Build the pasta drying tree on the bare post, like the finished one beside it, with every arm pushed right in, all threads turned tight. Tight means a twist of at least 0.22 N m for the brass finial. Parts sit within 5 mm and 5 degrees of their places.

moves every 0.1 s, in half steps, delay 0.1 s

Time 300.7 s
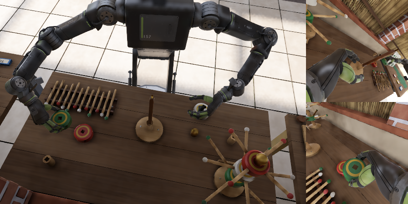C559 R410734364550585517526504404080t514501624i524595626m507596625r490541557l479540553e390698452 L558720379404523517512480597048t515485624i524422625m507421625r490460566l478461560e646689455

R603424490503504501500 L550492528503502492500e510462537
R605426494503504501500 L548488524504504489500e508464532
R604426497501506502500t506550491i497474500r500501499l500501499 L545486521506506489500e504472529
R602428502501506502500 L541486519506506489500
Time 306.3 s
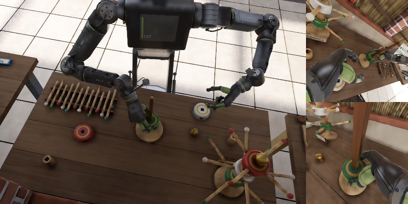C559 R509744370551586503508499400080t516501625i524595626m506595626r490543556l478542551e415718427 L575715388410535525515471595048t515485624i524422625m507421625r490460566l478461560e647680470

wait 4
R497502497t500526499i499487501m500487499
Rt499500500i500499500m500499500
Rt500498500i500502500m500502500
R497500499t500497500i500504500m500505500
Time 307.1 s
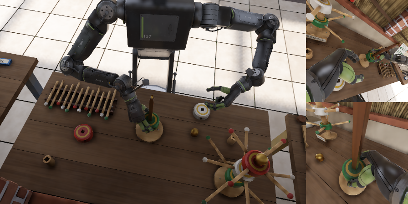C559 R509744369551586503508499400082t517499624i524596626m506595625r490543556l478542551e414717426 L576715388410535524515471595048t515485624i524422625m507421625r490460566l478461560e647680470

Rt499491499i499505500m500511500r500499502l500499501
Rt499490498i499507499m500508500r500498504l500500503
Rt499493499i499504499m500504500r500499503l500499503
R496498502t499499500r500499506l501498506
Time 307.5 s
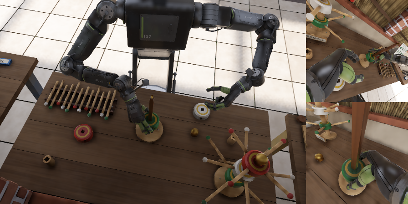C559 R508744369551586503508499400096t516490623i524602625m506605626r490542558l478541552e414717426 L575715387410535525515471595048t515485624i524422625m507421625r490460566l478461560e647680469

R489496501
R478492499i500501500r500499505l500500503
R462484498r500500502l500500502
R446478496r500500502
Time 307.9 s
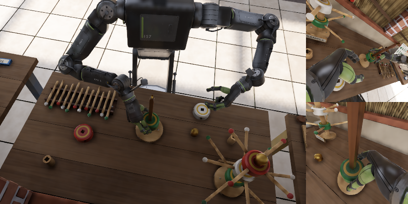C559 R506743369551586503508499400096t515488623i523604625m507605626r490541564l478539558e412716427 L576715387410535525515471595048t515485624i524422625m507421625r490460566l478461560e647680469

R435478497499492503500
R430480501497482508500t500505501i500495501m500495500
R429484508493470514500t500511501i500488501m500489500
R431490518491460519500t500514501i500488501m500489500
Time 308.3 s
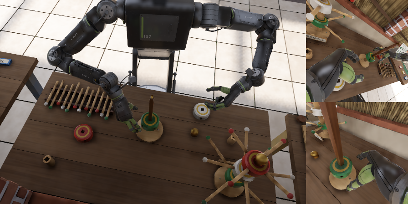C559 R492738369548588505514498401096t515490624i523603625m506604626r490540566l478539559e401705431 L575715387410535525515471595048t515485624i524422625m507421625r490460566l478461560e647680470

R438498528490452522500t500512500i500490500m500489500
R448502539488446523500t500511500i500491500m500488500
R459508550489446520500t500511500i500491500m500488500
R469514558489444520500t500512500i500491500m500488500
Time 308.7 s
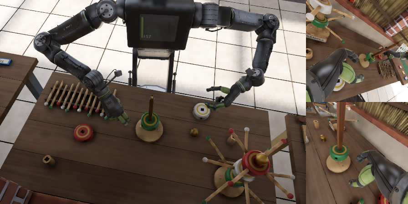C559 R478737375530595512548496412068t515506625i523588626m506589626r490540566l478539559e391690436 L575715387410535525515471595048t515485624i524422625m507421625r490460566l478461560e647680470

R475522562489444518500t500510500i500490500m500488500
R479528565489444518500t500509500i500489500m500487500
R480536566487444519500t500509500i500487500m500487500
R478538563486444517500t500510500i500486500m500488500
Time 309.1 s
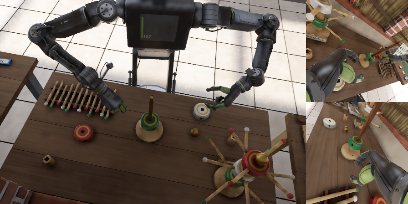C559 R472742388511599513580499439041t515519625i523576626m506573626r490540566l478539559e387684441 L575715387410535525515471595048t515485624i524422625m507421625r490460566l478461560e647680470

R477538556486448513500t500511499i500492499m500494499
R475536547487456510500t500501499
R483526530491470509500t501511497i499492498m500493498r500500499l501500499
R490514516495482504500t500503500i500498500m500499500r500499500l501500500
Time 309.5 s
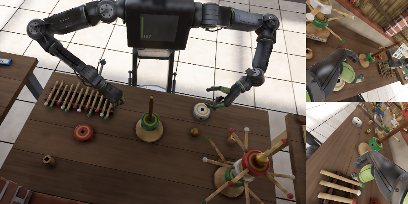C559 R466750400497600503596504474019t515529624i523563625m506563625r490540566l478539559e385681445 L575715387410535525515471595048t515485624i524422625m507421625r490460566l478461560e647680470

R496506506t499501501
Rt500502500i500499500m500499500r499500500
Rt501517494i499491497m499491496r500501498l500500498
Rt500500501i501501500m500501500r500501500l500500501
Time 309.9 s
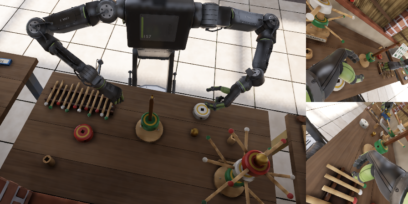C559 R465752403495600501598505482014t515532624i523561625m506561625r490540566l479539559e385681446 L575715387410535525515471595048t515485624i524422625m507421625r490460566l478461560e647680470

Rt499495502i501504501r500500501l500500501
hold
Rm500502501
hold
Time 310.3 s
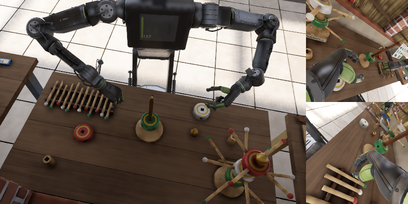C559 R465752402495600501598505481013t515533624i524561625m506561625r490540566l479539560e385681446 L575715387410535525515471595048t515485624i524422625m507421625r490460566l478461560e647680470

hold
R494502501
R487506500
R476514500
R470520501
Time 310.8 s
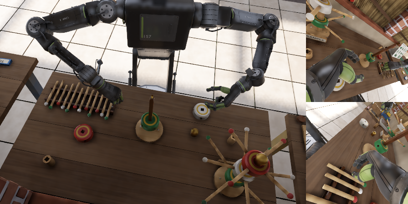C559 R464752402495600501598505481014t515532625i524561625m506562625r490540566l479539560e385680447 L575715387410535525515471595048t515485624i524422625m507421625r490460566l478461560e647680470

R476526500
R488528499
R496528500
R498526501
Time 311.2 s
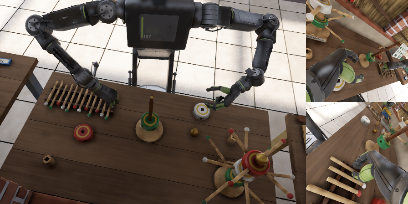C559 R459757402495600501598505481014t515532625i524561625m506562625r490540566l479539560e384680448 L575715388410535524514471595048t515485624i524422625m507421625r490460566l478461560e647680470

R500520500
R500512500
R500506500
hold
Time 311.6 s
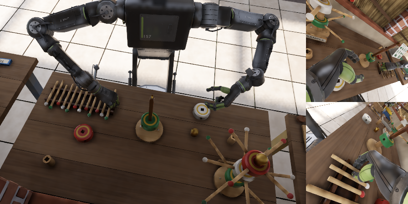C559 R459761402495600501598505481014t515532625i524561625m506562625r490540566l479539560e385682448 L575715387410535524514471595048t515485624i524422625m507421625r490460566l478461560e647680470

hold
Rt500506500i500495500m500496500
hold
Rt500506500i500495500m500495500
Rt501504498i499498499m500499499
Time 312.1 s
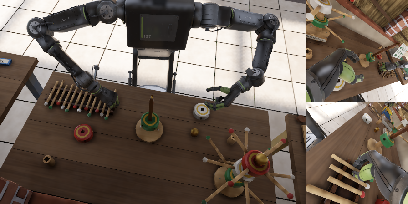C559 R459762403495600501598505481009t515535625i524559626m506560625r490540566l479539560e385682448 L575715387410535525514471595048t515485624i524422625m507421625r490460566l478461560e647680470

Rt501509497i499497498m500497498r500500498l500500498
Rt502513495i499494497m500495497r500500497
Rt501513496l501500497
Rr500500497
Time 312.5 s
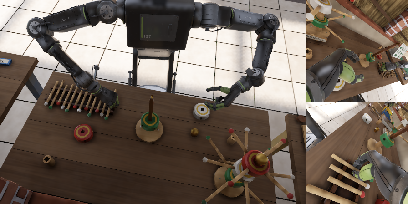C559 R459762402495600501598505481008t515536624i524559625m506559625r490540565l478539558e385682448 L575715387410535525514471595048t515485624i524422625m507421625r490460566l478461560e647680470

Rm499494498r500500497l501501498
Rl501500498
Rr500500497l500500498
R500500500
R500494500i498494498r500501497l500500498
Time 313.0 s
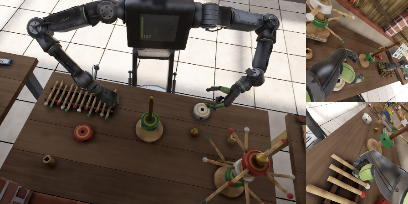C559 R459762403495600501598505481007t515536624i524559625m506559625r490540561l479540555e385682448 L575715387410535525515471595048t515485624i524422625m507421625r490460566l478461560e647680470

R500486500
R501472497500498500500r500501498l500501498
R505458491
R518450472500494500500
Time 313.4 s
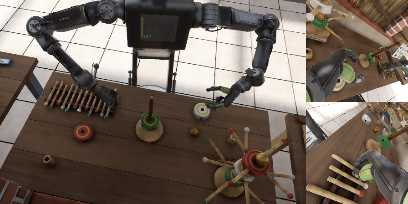C559 R459758402495600501598505482007t515536624i523559625m506559625r490541558l479540553e385680448 L575715387410535525515471595048t515485624i524422625m507421625r490460566l478461560e647680470

R529450452500488500500r500501499l500501499
R542452428499484498500e526534431 L499500498
R550452411497480499500
R553450403497476499500r499501499
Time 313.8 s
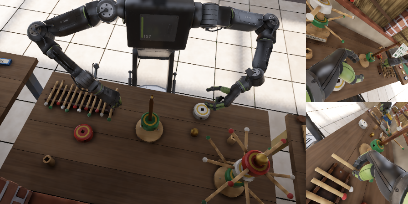C559 R465747392496600500599504490007t515536624i523559625m506559625r490542557l478541551e387684439 L575715387410535524514471595048t515485624i524422625m507421625r490460566l478461560e647680469

R555446403500476500500
R557444404500476500500
R559446407497476499500
R564450409497476499500
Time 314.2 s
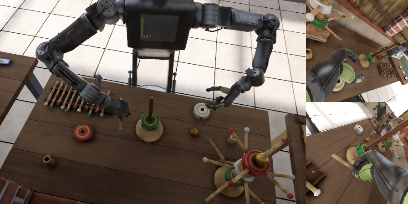C559 R477736370496600499600504508007t515536624i523559625m506559625r490542556l478542551e401690417 L575715387410535525514471595048t515485624i524422625m507421625r490460566l478461560e647680469

R570456413496474500500
R579462418493472499500e602474414
R587472425493474499500
R594486435492476497500
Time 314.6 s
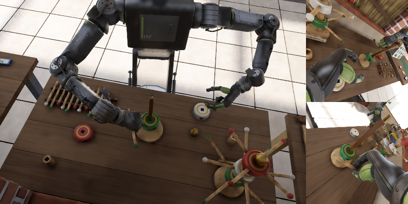C559 R492726350498600496596503528007t515536624i523559625m506559625r489542556l478542551e421688396 L575715387410535525514471595048t515485624i524422625m507421625r490460566l478461560e647680469

R600502445490476493500
R605518456488476492500
R604528468487478491500
R595538481487482491500
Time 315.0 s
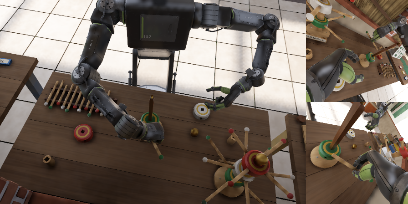C559 R515726337503599490589502546007t515536624i523559625m506559625r489542556l478542551e447684385 L575715387410535525515471595048t515485624i524422625m507421625r490460566l478461560e647680469

R580542492490486492500
R549540506492492493500
R517534519496496495500
R495524522497498497500e474520505
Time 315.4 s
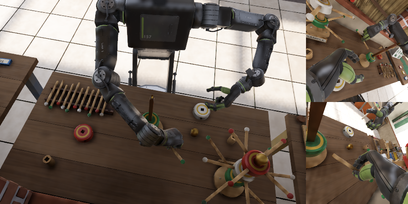C559 R533734335510598484583501555007t515536624i523559625m506559625r489542556l478542551e464686385 L576715387410535525515471595048t515485624i524422625m507421625r490460566l478461560e647680469

R488514521e469512503
R490506516
hold
R497500503
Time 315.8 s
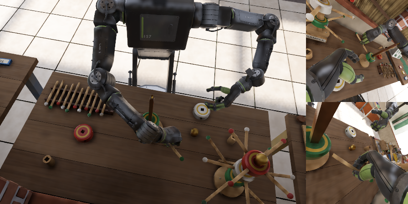C559 R531737339511598482583500556007t515536624i523559625m506559625r489542556l478542551e458690386 L575715387410535525515471595048t515485624i524422625m507421625r490460566l478461560e647680469

hold
R496500502
hold
hold
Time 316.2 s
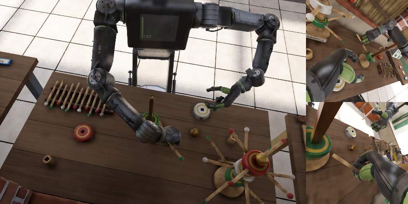C559 R531737339511598482583500556007t515536624i523559625m506559625r489542556l478542551e458690386 L575715387410535525515471595048t515485624i524422625m507421625r490460566l478461560e647680469

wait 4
R497500503
hold
Rt500512496i500495499m500494497r500501500
hold
hold
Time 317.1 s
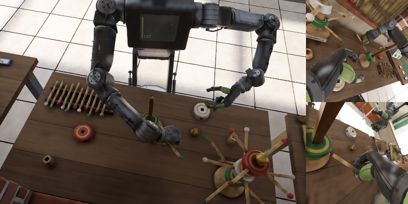C559 R531738339511598482583500556007t515536624i523559625m506559625r490542556l478542551e458690386 L575715387410535525515471595048t515485624i524422625m507421625r490460566l478461560e647680469

R497500503500498500500
R495502504500496500500
R495502504
R495502502497498499500
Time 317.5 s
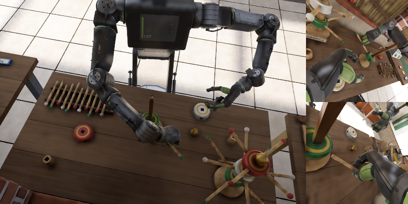C559 R531738340512598483582500557007t514536624i524559625m506559625r490543556l478542551e458690386 L575715387410535525515471595048t515485624i524422625m507421625r490460566l478461560e647680469

hold
hold
R499498503
hold
hold
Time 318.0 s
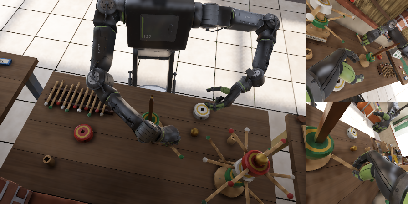C559 R530738340512598482582501558007t514536624i524559625m506559625r490543556l478542551e457690386 L575715387410535525515471595048t515485624i524422625m507421625r490460566l478461560e647680469

hold
R500498500503500501500
R501498502
R503498503503502501500
hold
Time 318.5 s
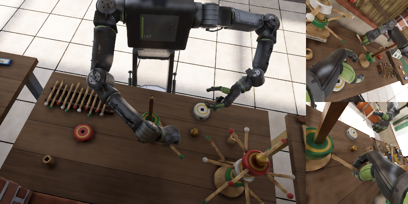C559 R531738340512598483582500558007t514536624i524559625m506559625r490543556l478542551e458690386 L575715387410535525515471595048t515485624i524422625m507421625r490460566l478461560e647680469

R498498501
hold
hold
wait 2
R497502503
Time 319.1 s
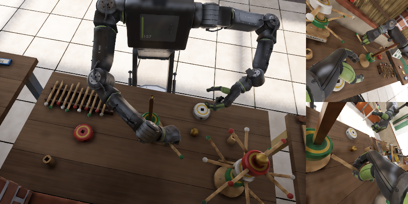C559 R531737340511598484582500557007t514536624i524559625m506559625r490543556l478542551e458690386 L575715387410535525515471595048t515485624i524422625m507421625r490460566l478461560e647680469

R496502506
R494504507
R494504507
R494500507
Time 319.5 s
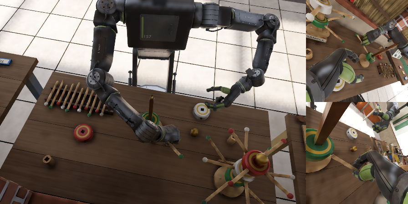C559 R530738341511598484582500557007t514536624i524559625m506559625r490543556l478542551e457690386 L575715387410535525515471595048t515485624i524422625m507421625r490460566l478461560e647680469

R495498504
R495498504t502512496i499494498
R495498504
R495498504
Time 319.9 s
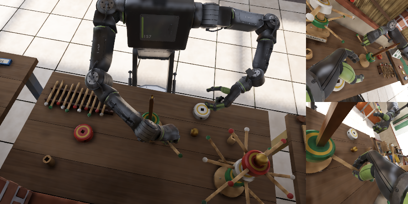C559 R530738342511598484582500557007t515536624i524558625m506559625r490543556l478542551e456691386 L575715387410535525515471595048t515485624i524422625m507421625r490460566l478461560e647680469

R496498506
R496498506
hold
hold
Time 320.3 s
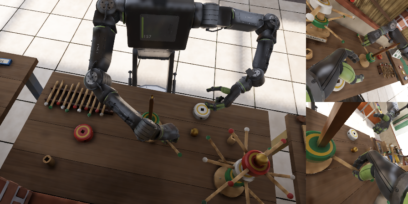C559 R529738342511598484582500557007t515536624i524558625m506559625r490543556l478542551e454691387 L576715387410535525515471595048t515485624i524422625m507421625r490460566l478461560e647680469

hold
R500500500
R503500497
R503500497
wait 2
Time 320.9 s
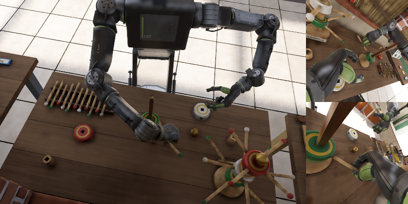C559 R530738342511598484582500557007t515536624i524558625m506559625r490543556l478542551e456691386 L575715387410535525515471595048t515485624i524422625m507421625r490460566l478461560e647680469

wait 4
R498500501t500506498i499497499m500497499
R496500502t501500500i500499500m500499500
Rt500498500i500502500m500502500
Rt500496500i500505500m500504500
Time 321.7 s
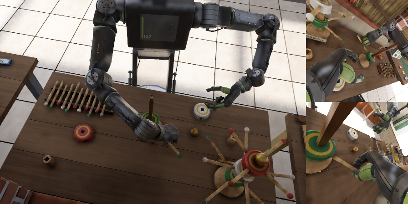C559 R529738342511598484582500557009t515535625i524559626m507559625r490543556l478542551e455691386 L575715387410535525515471595048t515485624i524422625m507421625r490460566l478461560e647680469

R499500503t500496500i500505500m500505500
Rt500496500r500500501l500500501
Rm500501500r500498503
Rr500499503l501498505
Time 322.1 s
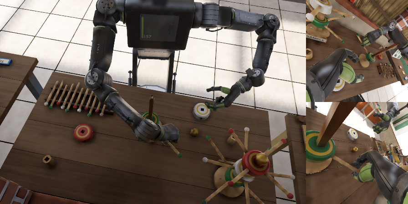C559 R530738342511598484582500557018t515530625i524564626m507564625r490543557l478542552e455691386 L575715387410535525515471595048t515485624i524422625m507421625r490460566l478461560e647680469

Ri499500500r500498506l501499503
Rr500500504l501497504
Rr500500502l501498503
Rr500500502l501499503
